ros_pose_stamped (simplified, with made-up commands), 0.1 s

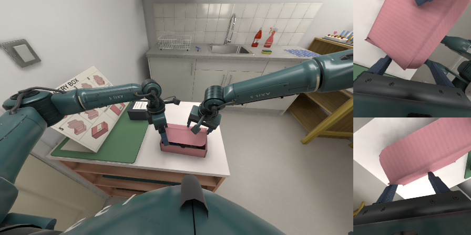R 474 -55 132, 27 10 -96, 23 96 17, 81. L 431 95 123, -15 -18 -97, -93 -31 20, 100. Base. Head 6 43. Camera 111 8 533, 72 7 -69, 10 -100 0
right_pose: {position: {x: 0.4740, y: -0.0546, z: 0.1318}, orientation: {x: 0.128, y: 0.981, z: 0.070, w: 0.129}}
right_gripper: {position: 0.0809}
left_pose: {position: {x: 0.4307, y: 0.0948, z: 0.1226}, orientation: {x: 0.808, y: -0.577, z: -0.009, w: 0.116}}
left_gripper: {position: 0.1000}
base: {forward: 0.0000, left: 0.0000, turn_left: 0.000}
head: {pan: 0.100, tilt: 0.758}

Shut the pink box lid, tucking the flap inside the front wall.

right_pose: {position: {x: 0.4699, y: -0.0510, z: 0.1286}, orientation: {x: 0.126, y: 0.976, z: 0.077, w: 0.158}}
right_gripper: {position: 0.0804}
left_pose: {position: {x: 0.4269, y: 0.0925, z: 0.1185}, orientation: {x: 0.804, y: -0.582, z: -0.008, w: 0.119}}
left_gripper: {position: 0.0998}
base: {forward: 0.0000, left: -0.0002, turn_left: 0.000}
